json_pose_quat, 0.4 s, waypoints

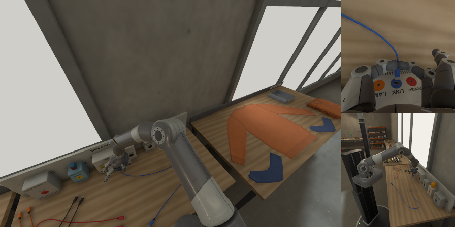R 363 608 45, -10 19 -98, -69 69 21, 0, tips 0 -13 158, 30 95 176, 0 8 159, -30 95 176. Base. Camera 23 176 899, 75 17 -64, 22 -98 0
{"arm": {"position": [0.363, 0.608, 0.045], "rotation": [0.010, 0.376, -0.920, -0.108], "gripper": 0.000, "thumb": [0.000, -0.013, 0.158], "index": [0.030, 0.095, 0.176], "middle": [0.000, 0.008, 0.159], "ring": [-0.030, 0.095, 0.176]}, "base": [0.000, 0.000, 0.000]}

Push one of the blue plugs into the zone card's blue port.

{"arm": {"position": [0.375, 0.618, 0.048], "thumb": [0.000, -0.004, 0.152], "middle": [0.000, -0.004, 0.152]}}
